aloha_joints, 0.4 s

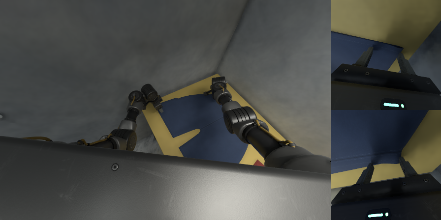R joints 44 4 -21 34 16 -65 55, 693 -330 827, 24 -35 -91, 83 56 0, 71. L joints 21 -7 1 73 -47 -83 -7, 548 99 827, 14 -21 -97, 83 55 0, 69. Torso joints 885. Base. Camera 116 7 1563, 49 5 -87, 11 -99 0
[0.370, -0.130, 0.012, 1.272, -0.826, -1.457, -0.127, 0.63, 0.760, 0.062, -0.369, 0.591, 0.285, -1.140, 0.966, 0.65, 0.885, 0.000, 0.000, 0.000]

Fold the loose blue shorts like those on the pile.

[0.373, -0.108, -0.022, 1.230, -0.798, -1.401, -0.130, 0.63, 0.800, 0.042, -0.363, 0.460, 0.259, -1.060, 1.003, 0.62, 0.885, 0.000, 0.000, 0.000]
